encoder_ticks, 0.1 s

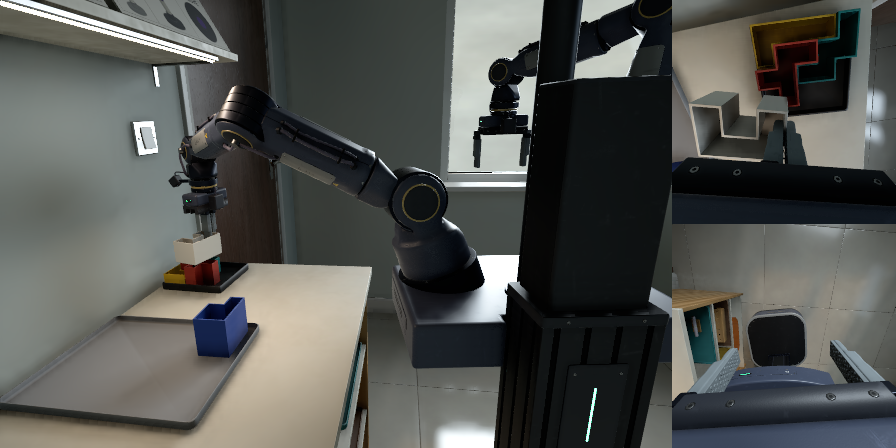R joints -28 14 5 102 -18 76 39, 368 -84 298, 0 0 -100, 0 -100 0, 110. L joints -85 -42 -116 69 -53 77 29, 286 683 141, 0 0 -100, 91 -41 0, 2. Torso joints 525. Base. Camera -675 338 431, 96 2 -27, 1 -100 -3
1730,2208,2106,3207,1838,2914,2496,110,1083,1566,730,2828,1442,2928,2383,2,525,0,0,2048

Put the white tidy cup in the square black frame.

1730,2208,2106,3207,1838,2915,2496,110,995,1546,697,2781,1432,2946,2507,0,525,0,0,2048
